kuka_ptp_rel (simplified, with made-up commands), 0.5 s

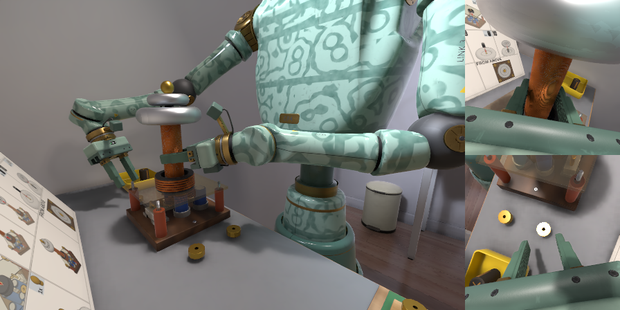R joints 46 26 -30 48 104 -122 -82, 480 -296 846, -28 38 -88, 81 59 0, 44. L joints 14 11 -54 96 20 -15 2, 409 -123 933, 57 -81 -17, -82 -57 -1, 42. Torso joints 406. Base. Camera 589 339 1046, -59 -77 -23, -79 61 -2

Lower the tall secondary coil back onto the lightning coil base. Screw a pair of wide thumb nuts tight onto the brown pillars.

R: PTP_REL {A1 0.13, A2 -0.10, A3 -0.01, A4 -0.31, A5 -0.10, A6 0.06, A7 -0.17}
L: PTP_REL {A1 0.07, A2 -0.04, A3 -0.01, A4 -0.13, A5 0.12, A6 -0.24, A7 0.12}
L: GRIP(68.4)
